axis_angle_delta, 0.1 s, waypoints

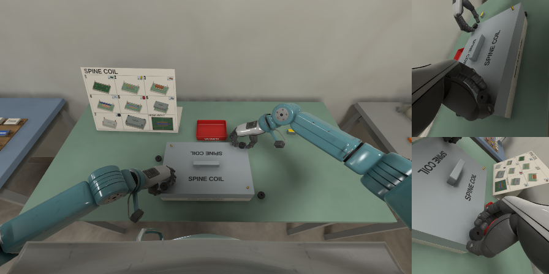R 482 -149 102, -1 -1 -100, 32 95 -1, 34, tips 16 22 124, 23 71 125, 6 71 125. L 306 145 102, -1 1 -100, -75 66 1, 35, tips 15 -21 124, 24 -71 126, 6 -71 125. Base. Head 0 53. Camera 101 0 667, 60 0 -80, 0 -100 0

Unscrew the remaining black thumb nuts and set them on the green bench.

right position: 0.0 0.1 0.0; rotation: 0.00 -0.01 -1.00 45.1; gripper: 3.4; thumb: 0.0 0.0 0.0; index: 0.0 0.0 0.0; middle: 0.0 0.0 0.0
left position: 0.1 0.1 0.0; rotation: -0.01 0.01 -1.00 44.6; gripper: 3.5; thumb: 0.0 0.0 0.1; index: 0.0 -0.1 0.0; middle: 0.0 -0.1 0.0
base: 0.0 0.1 0.0
head: -0.7 0.4
